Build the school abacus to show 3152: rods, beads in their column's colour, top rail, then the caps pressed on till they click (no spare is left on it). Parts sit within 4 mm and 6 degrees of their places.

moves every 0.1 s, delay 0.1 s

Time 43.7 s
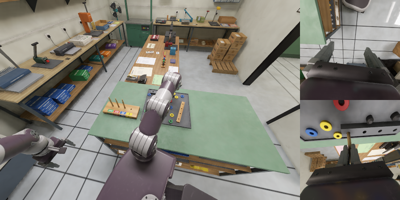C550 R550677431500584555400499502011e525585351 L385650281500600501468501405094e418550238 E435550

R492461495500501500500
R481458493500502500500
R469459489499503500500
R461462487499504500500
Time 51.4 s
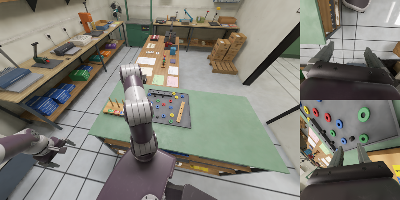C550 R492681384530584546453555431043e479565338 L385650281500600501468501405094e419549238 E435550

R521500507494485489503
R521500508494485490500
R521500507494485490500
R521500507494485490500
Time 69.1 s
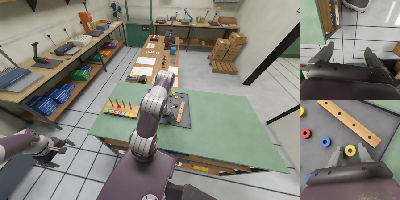C550 R548698369551582524544499410048e516580350 L385650281500600501468501405094e419550238 E435550

hold
R500499499500500500460
R500499499500500500460
R500499499500500500460
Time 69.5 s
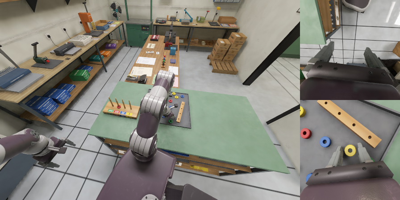C550 R548698370551582524544499410035e516581350 L385650281500600501468501405094e419550238 E435550

R500499499500500500490
R500499499500500500490
R500499499500500500490
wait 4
R500489499
R498479499
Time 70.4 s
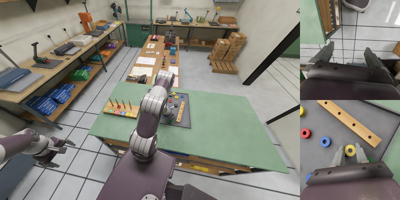C550 R548698369551582524544499410035e516581350 L385650281500600501468501405094e419550238 E435550

R489468500500497501500
R478462502499494502500
R466463504498491502500
R457469506498488502500
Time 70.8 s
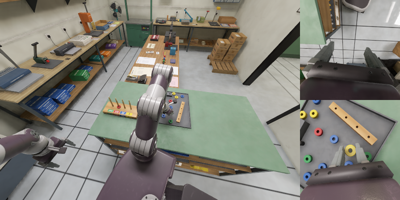C550 R542684371549583527549499413035e511569345 L385650281500600501468501405094e418550238 E435550

R453473506498487502500
R452474507499486502500
R451475507499486502500
R450476506499486502500
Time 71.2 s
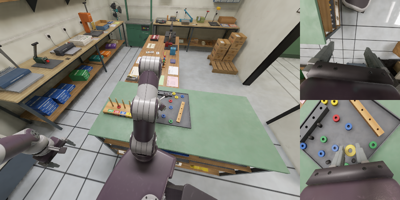C550 R523673373541585534565499424035e498557339 L385650281500600501468501405094e419550238 E435550

R449477506499486502500
R449478507500485502500
R448480507500485502500
R448481507501485501500
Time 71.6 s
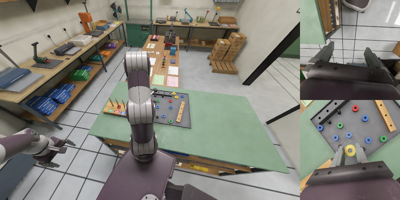C550 R501663377532586541579499439035e487549331 L385650281500600501468501405094e419550238 E435550

R447483507501485501500
R446484507501484500500
R446486507502484500500
R446487506502485500500
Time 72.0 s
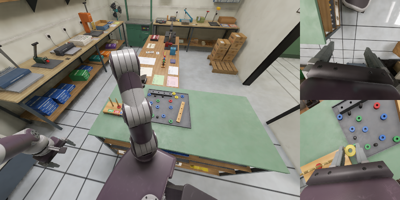C550 R479657380523585548590499457035e477545325 L385650281500600501468501405094e419550238 E435550

R447489506502485500500
R450492506503486500500
R464501504502490500500
R479508502501494500500
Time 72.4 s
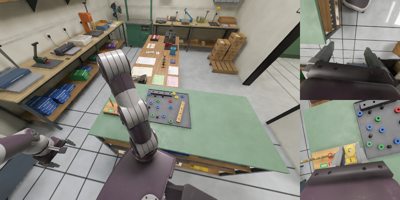C550 R459653383514583554597500476035e470544322 L385650281500600501468501405094e419550238 E435550

R491506501
hold
hold
hold
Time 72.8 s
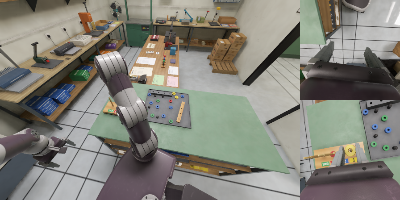C550 R455656383512583555598500479035e466547323 L385650281500600501468501405094e419550238 E435550

R500503499501499500500
R499507500
R499511500
R500514499
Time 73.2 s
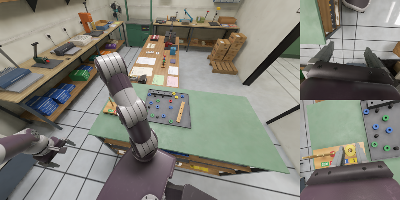C550 R455658383512582555598500480035e466548324 L385650281500600501468501405094e419550238 E435550

R500520499
R500526499e488518519
R500533498e487523521
R501537498e487529522
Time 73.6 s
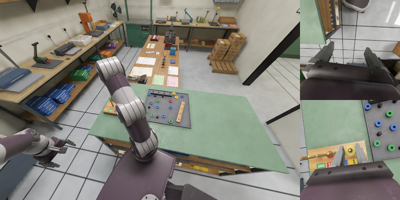C550 R455669384512582555598499480035e462554330 L385651281500600501468501405094e419550239 E435550

R501540498e486533522
R501539498
R501533498
R501523498
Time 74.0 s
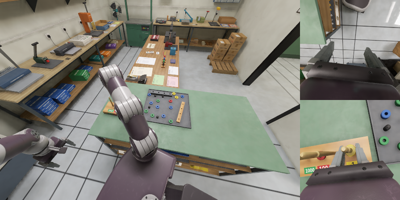C550 R455685383512582555598499479035e456567339 L385650281500600501468501405094e419550238 E435550

R501511498500500501500
hold
hold
hold
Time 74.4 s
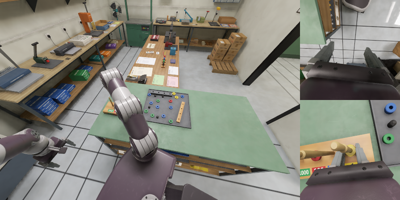C550 R455690383511583555598500480035e454573342 L385650281500600501468501405094e419550238 E435550

R500499499
R500499499500500500510
R500499499500500500508
hold
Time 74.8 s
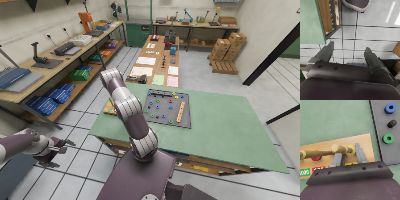C550 R455690383511583555598500480044e454573342 L385650281500600501468501405094e419550238 E435550

hold
R501497498
R500491492
R499483485
R501476476498500501500
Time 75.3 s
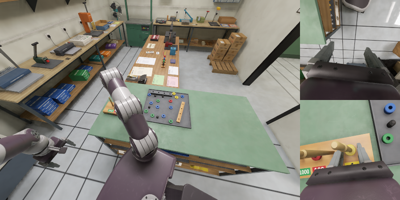C550 R455689382511583555598500480043e454572340 L385651281500600501468501405094e419550238 E435550

R506474469494500501506
R519482466489499502500
R531493468485499503500
R544500480486499503500
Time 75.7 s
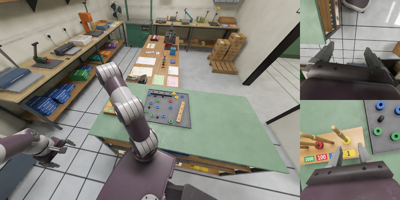C550 R458679371509587549598500480049e459560333 L385651281500600501468501405094e419550239 E435550

R552502495489499502503
R555503509494499501500
R553502518498499500500
R545501520501499499500e537506502 Le500499500
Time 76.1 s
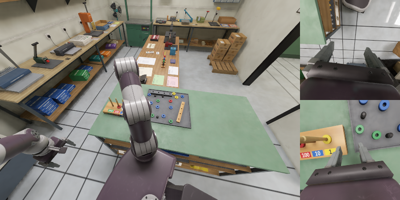C550 R477680368505594535598501482052e477557337 L385650281500600501468501405094e419550238 E435550

R536500519502499499500e529511485 Le500498500
R532500518503499499500e523516472 Le500499502
R537500521504499499500e522524465 Le500499501
R543500525504498498500e521533464 Le500500502
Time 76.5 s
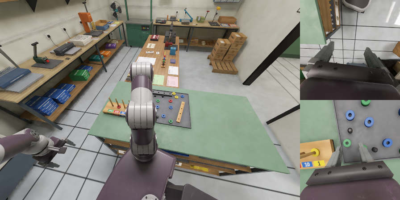C550 R493681376504593536599502484052e491561332 L385650281500600501468501405094e418549238 E435550

R548500528504498498500e519536474 Le500500501
R550500529505499499500e520531491 Le501500501
R550501530505499499500e522524505 Le500500500
R549501530505499499500e523520514 Le500500500
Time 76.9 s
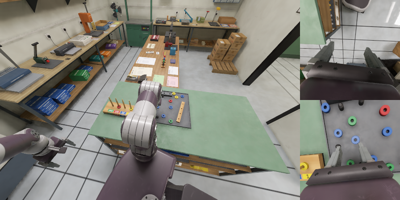C550 R511682389504591542599502487052e499575322 L385650281500600501468501405094e418549239 E435550

R549501531505499498500e525519518 Le500500500
R549500531505498498500e525521517 Le500500500
R549500531505498499500
R549500531505499499500
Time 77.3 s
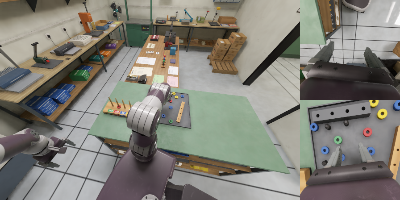C550 R531683401504588547599501489052e509583328 L385650281500600501468501405094e418549239 E435550

R548501531506499498500
R548501531506499498500
R547503530505499499500
R546506529505499499500
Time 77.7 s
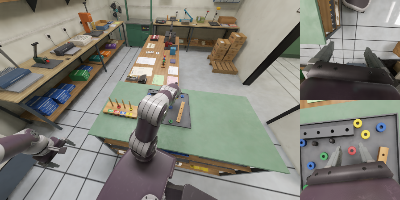C550 R551684415504585553600501492052e520594335 L385650281500600501468501405094e418549239 E435550

R536511522505499499500
R522515513
R509511506
R502504502
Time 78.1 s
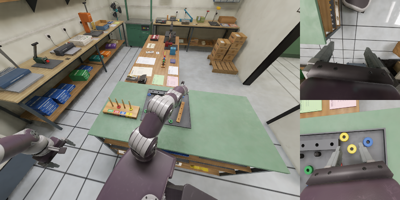C550 R566689424503582557600501494052e529607341 L384650281500600501468501405094e418549238 E435550

R500500500
hold
hold
hold
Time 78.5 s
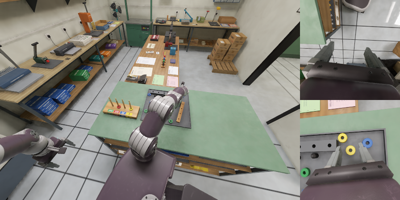C550 R567690425503582557600501493052e530609342 L385650281500600501468501405094e418549238 E435550

hold
R500499500
hold
hold
hold
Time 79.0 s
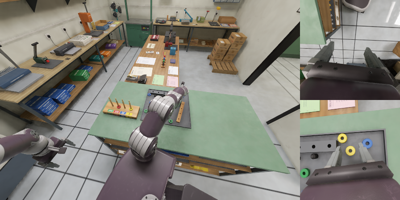C550 R567691425503582557600501493052e530609342 L385650281500600501468501405094e418549238 E435550

R498506500500500500496
R497513500499500500500
R498517500
R500514500
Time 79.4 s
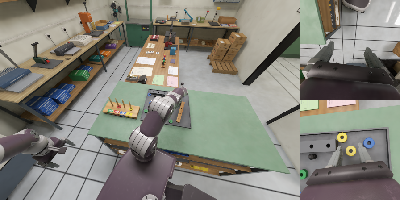C550 R566694426503582557600501493048e530611343 L385650281500600501468501405094e418549238 E435550

R500509499e502507502
Re502500502
R499500498
hold
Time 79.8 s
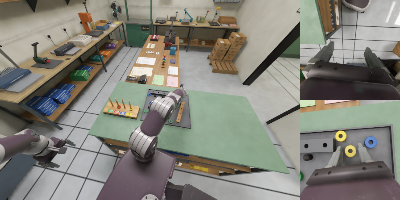C550 R566699426503582556600501493048e531615343 L384651281500600501468501405094e418549239 E435550

hold
R500498500500500500460
R500498499500500500460
R500499499500500500465
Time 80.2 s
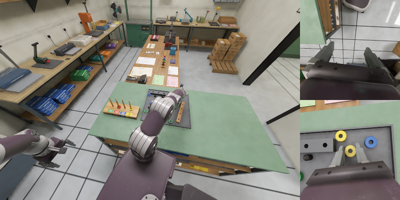C550 R566699426503582556600501493035e531615344 L385651281500600501468501405094e418549239 E435550

hold
hold
hold
R499489498
R497478497
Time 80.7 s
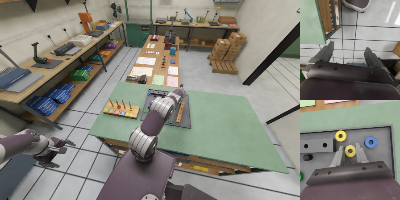C550 R566699426503583556600501493035e531615344 L385651281500600501468501405094e418549239 E435550

R487468494
R474465489500501500500
R461469485
R453477482499501501500
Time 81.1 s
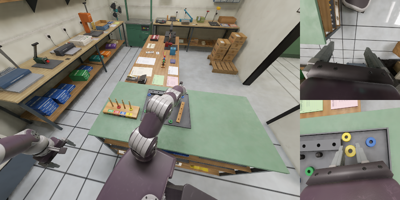C550 R561688424505582557600500492035e526602341 L384651281500600501468501405094e418549239 E435550

R450483481499501501500
R450484481499501501500
R450485480499501501500
R450484480499501501500
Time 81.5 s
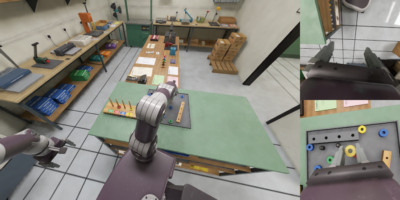C550 R542679416506582557599500490035e515588334 L385651281500600501468501405094e418549239 E435550

R450484480500502501500
R449484480
R449485480499501500500
R450485481499501500500
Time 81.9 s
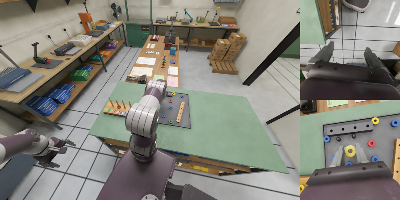C550 R521673409507582557599500487035e503577327 L385651281500600501468501405094e418549239 E435550

R450484481499501501500
R450484481499502501500
R450484480
R450485480500501501500
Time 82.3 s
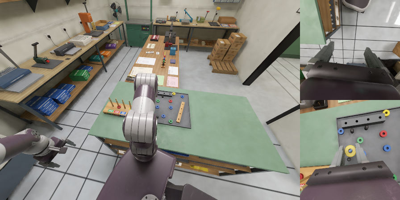C550 R500666401509582556599499485035e493564324 L385651281500600501468501405094e418549239 E435550

R450484480500501501500
R450484480500502501500
R451484480
R451485480499501500500
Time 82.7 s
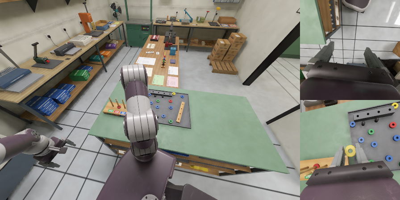C550 R480660393510582556598500482035e483555322 L385651281500600501468501405094e418549239 E435550

R451486480499501500500
R455490482499501501500
R467499486499501501500
R481506492
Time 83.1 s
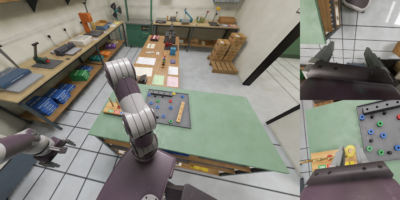C550 R460654386512582555598499480035e473549319 L385651281500600501468501405094e419549239 E435550

R492506496
hold
hold
hold
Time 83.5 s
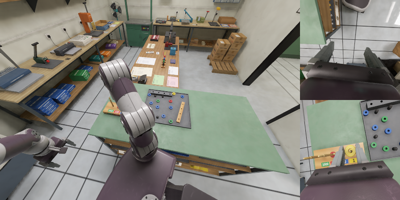C550 R455657384512583555598499480035e469551319 L385651281500600501468501405094e419549239 E435550

hold
hold
R501499498
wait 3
R500503498501500500500
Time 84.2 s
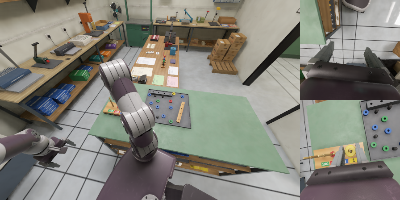C550 R455657384512583555598499480035e469550319 L385651281500600501468501405094e418549239 E435550

R499507498
R499511498
R500513499
R500519499
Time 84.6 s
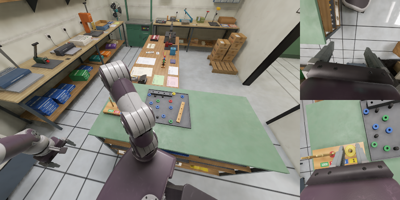C550 R455660383512582555598499480035e468553320 L385651281500600501468501405094e418549239 E435550

R500524500
R500530499
R501533499
R501536498
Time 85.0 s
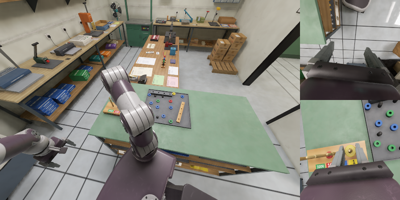C550 R455670384512582555598499480035e466561324 L385651281500600501468501405094e419549239 E435550

R501535498
R501529498e494524510
R500521498e495518508
R500510498e497510504
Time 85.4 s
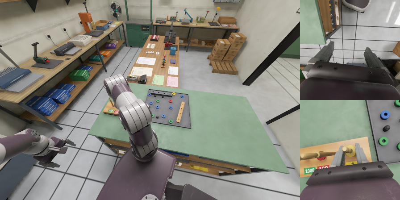C550 R455685383512582555598499480035e463572329 L385651281500600501468501405094e419549239 E435550

hold
hold
R501499499
hold
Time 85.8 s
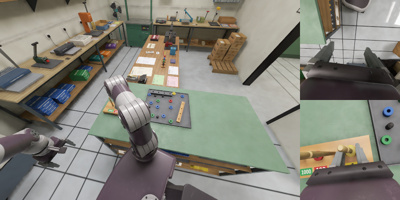C550 R455687383512582555598499480035e462574329 L385650281500600501468501405094e419549239 E435550

hold
hold
R500499498500500500510
R500499498500500501508
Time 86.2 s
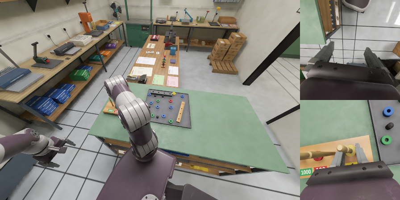C550 R455687383512582555598499480035e462574330 L385650281500600501468501405094e419549239 E435550

hold
R500492494
R499483487
R500470480500501500500
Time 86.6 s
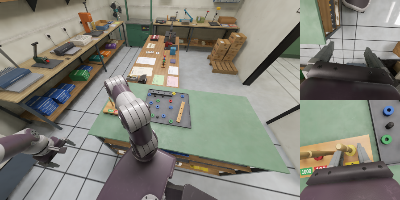C550 R455686382511583555598500480043e463573329 L385650281500600501468501405094e419549238 E435550

R504460475500501499504
R514454475500503499500
R524452480500504500500
R533454487499505500503
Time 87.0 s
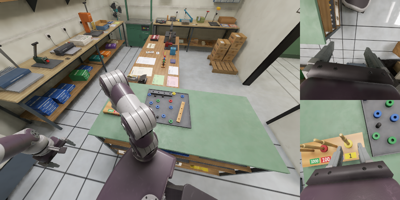C550 R457671374513582556598500478047e467559319 L385650281500600501468501405094e419549239 E435550

R540459493499507500505
R546471503499509499500
R551485515499510499500
R549502525499509499500
